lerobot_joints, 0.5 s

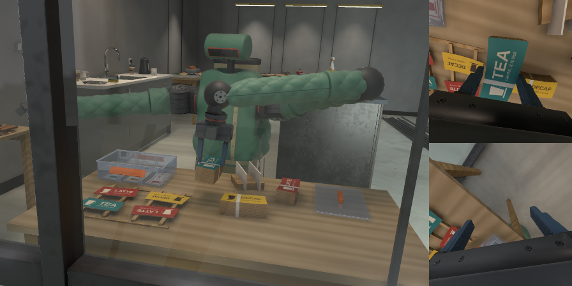R joints 77 63 -60 99 87 -108 66, 762 -479 932, 0 0 -100, -54 -84 0, 110. L joints 111 36 -103 107 -73 81 -112, 728 69 936, 0 -6 -100, 1 100 -6, 64. Torso joints 484. Base. Camera 1797 308 1271, -95 -20 -25, -22 97 4
{"right_j1.pos": 76.9, "right_j2.pos": 63.4, "right_j3.pos": -60.2, "right_j4.pos": 99.3, "right_j5.pos": 86.8, "right_j6.pos": -108.4, "right_j7.pos": 66.4, "right_grip.pos": 100, "left_j1.pos": 110.8, "left_j2.pos": 36.4, "left_j3.pos": -103.2, "left_j4.pos": 107.5, "left_j5.pos": -73.5, "left_j6.pos": 80.8, "left_j7.pos": -112.1, "left_grip.pos": 58, "t1.pos": 484.0, "forward.pos": 0.0, "left.pos": 0.0, "turn_left.pos": 0.0}

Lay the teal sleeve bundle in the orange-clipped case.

{"right_j1.pos": 76.9, "right_j2.pos": 63.3, "right_j3.pos": -60.2, "right_j4.pos": 99.4, "right_j5.pos": 86.8, "right_j6.pos": -108.5, "right_j7.pos": 66.5, "right_grip.pos": 100, "left_j1.pos": 110.8, "left_j2.pos": 24.3, "left_j3.pos": -100.9, "left_j4.pos": 107.1, "left_j5.pos": -72.1, "left_j6.pos": 77.2, "left_j7.pos": -100.2, "left_grip.pos": 54, "t1.pos": 483.7, "forward.pos": 0.0, "left.pos": 0.0, "turn_left.pos": 0.0}
